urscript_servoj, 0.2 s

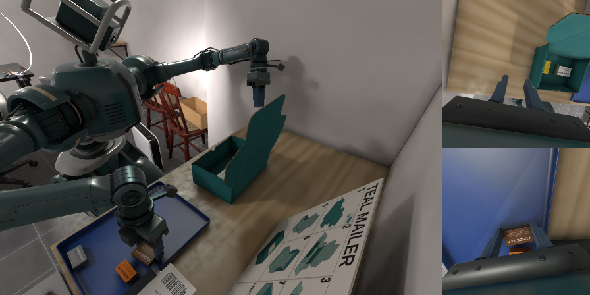R joints 99 74 -106 117 -91 83 -35, 386 -337 19, 0 0 -100, 98 -22 0, 57. L joints 99 48 -80 80 -78 90 14, 554 244 185, 16 -29 -94, -36 -91 22, 34. Torso joints 257. Base. Camera 632 -559 512, -23 79 -56, 96 29 1
servoj([1.7365, 1.2937, -1.8451, 2.0354, -1.5800, 1.4503, -0.6148]) # right
rq_move(123) # right
servoj([1.7251, 0.8296, -1.3922, 1.3886, -1.3582, 1.5756, 0.2495]) # left
rq_move(177) # left
set_torso([0.257])
set_base([0.000, 0.000, 0.0000])

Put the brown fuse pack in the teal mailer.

servoj([1.7766, 1.3045, -1.8072, 2.0482, -1.5447, 1.5082, -0.6142]) # right
rq_move(146) # right
servoj([1.7253, 0.8311, -1.3918, 1.3901, -1.3578, 1.5756, 0.2497]) # left
set_base([0.000, 0.000, -0.0001])
